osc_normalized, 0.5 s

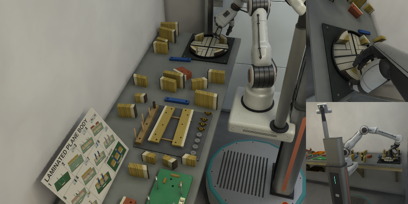R 347 -577 929, 9 -22 -97, 73 68 -8, 46, tips 21 33 177, 34 100 178, 9 100 178, -14 57 93, -31 55 84. Base. Camera 51 1382 2164, 30 -67 -68, -94 -32 -9

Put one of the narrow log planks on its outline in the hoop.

[0.113, 0.497, 0.364, 0.028, 0.009, 0.070, 0.33, 0.000, 0.000, 0.000, 0.000, 0.000, 0.000, 0.000, 0.000, 0.000, 0.000, 0.000, 0.000, 0.000, 0.000, 0.000, 0.000, 0.000, 0.000]
